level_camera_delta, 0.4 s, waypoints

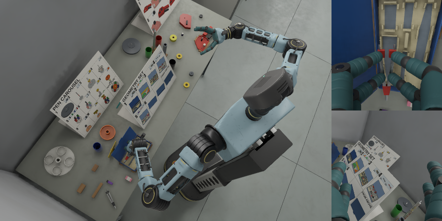R 295 1167 832, -95 8 -30, -31 -41 86, 112, tips 19 -66 131, 19 66 131, -19 66 131, -19 -66 131. L -52 1492 303, -18 98 10, 85 21 -49, 11, tips 19 14 129, 19 -13 129, -19 -9 129, -19 10 129. Base. Camera 1560, 9 93 34, 100 -9 0

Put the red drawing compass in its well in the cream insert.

R500500500500500500500 L499531503500500500489t500497499i500506498m500508496r500492496 B500500500
